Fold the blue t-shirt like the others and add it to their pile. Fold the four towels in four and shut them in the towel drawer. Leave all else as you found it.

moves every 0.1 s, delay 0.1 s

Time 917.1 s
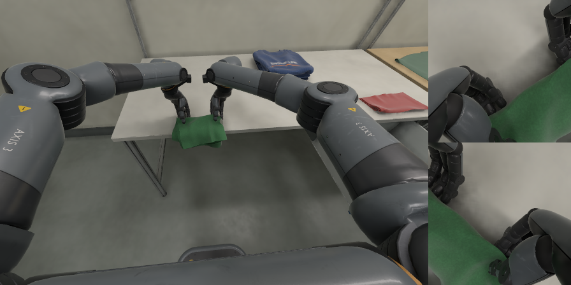C553 R502627382495580441478557579001t519543622i525560625m506560627r487550621e559557317 L469627379516580443494443418045t517484624i526423625m506423625r485423621e430543306 E495552

L499495502502500500500
L499489504503500500500
L498483506505500500500
L496479507507500501500e493481497
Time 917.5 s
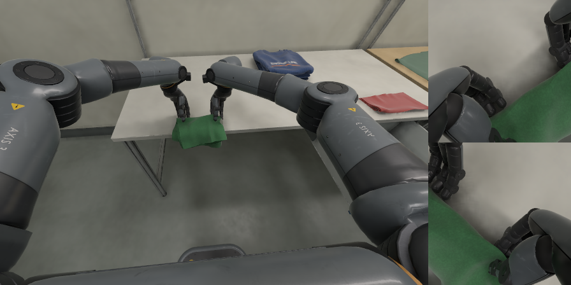C553 R502627382495580440478557579001t519543622i525560625m506560627r487550621e559557317 L468623381516583446494447416045t517484624i526423625m506423625r485423621e428540305 E495552

L496478505508500501500
L496479501510499501500
L495480497512499502500
L495481494514499502500
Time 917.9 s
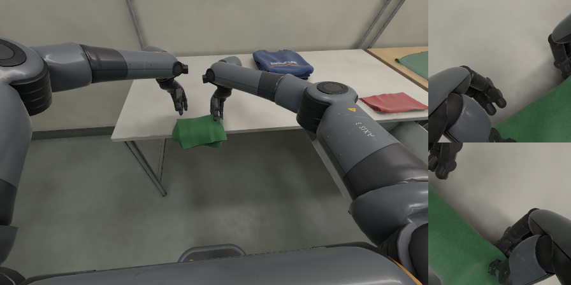C553 R502627382495580440478557579001t519543622i525560625m506560627r487550621e559557317 L466614382514591460496460408045t517484624i526423625m506423625r485423621e421529301 E495552

L495482491515499501500
L496484488515499501500
L496486487514499501500
L497490486514499502500
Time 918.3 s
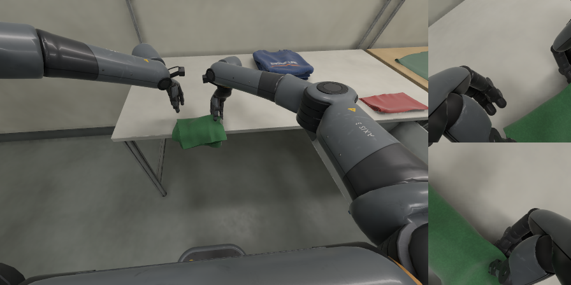C553 R502627382495580440478557579001t519543622i525560625m506560627r487550621e559557317 L464607379512598482498482402045t517484624i526423625m506423625r485423621e414515293 E495552

L498495485514499502500e482491484
L500498484514499501500e473507486
L501501483514498501500e469518487
L501503482514498502500e472521489
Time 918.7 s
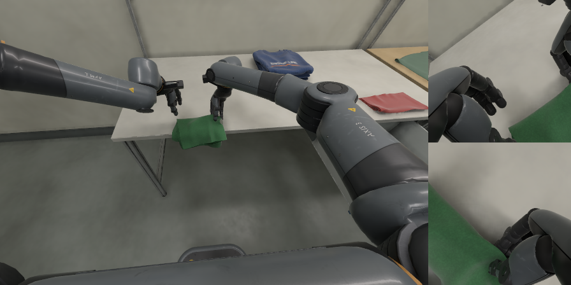C553 R502627382495580440478557579001t519543622i525560625m506560627r487550621e559557317 L464605372509599504500504400045t517484624i526423625m506423625r485423621e403516286 E495552

L501504481515498502500e477520490
L502505479515498502500
L503506477515498502500
L502507477515498503500
